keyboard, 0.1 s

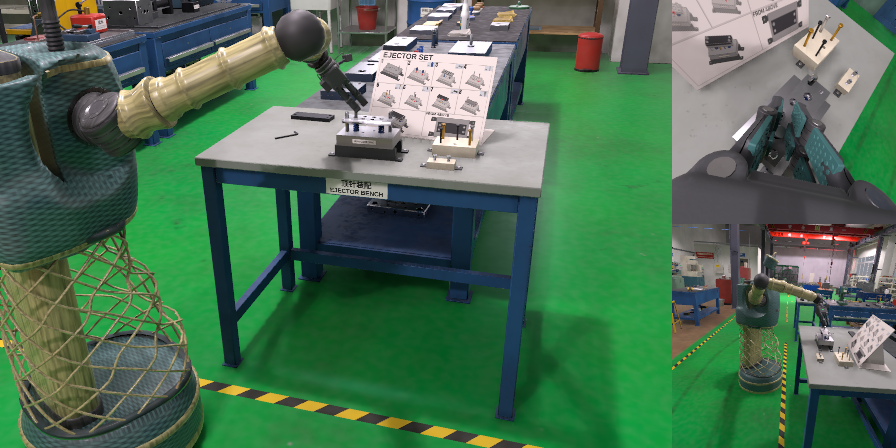R 55 540 2052, 63 77 9, 15 0 -99, 15. Base. Camera 706, -1 42 91, 100 3 0

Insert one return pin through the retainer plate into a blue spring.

> f2 x15
